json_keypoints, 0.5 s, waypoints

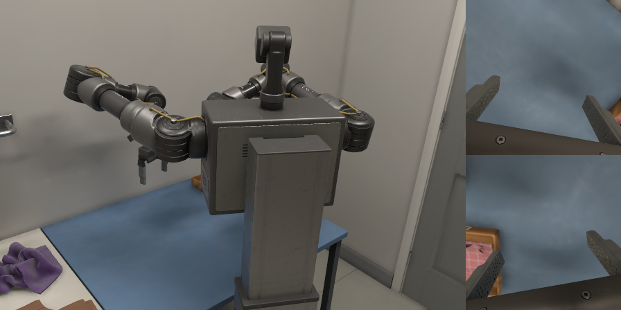R 352 92 997, 6 3 -100, -74 67 -3, 110. L 431 303 997, 3 1 -100, 74 -67 1, 110. Base. Camera -1062 354 1755, 89 -20 -41, -21 -98 4
{"right": {"points": [344.6, 88.8, 1116.5, 400.2, 48.9, 998.5, 304.1, 135.8, 995.1]}, "left": {"points": [427.6, 301.3, 1116.7, 479.8, 259.5, 997.7, 383.2, 346.5, 995.9]}, "base": [0.0, 0.0, 0.000]}

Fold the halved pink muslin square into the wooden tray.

{"done": true}
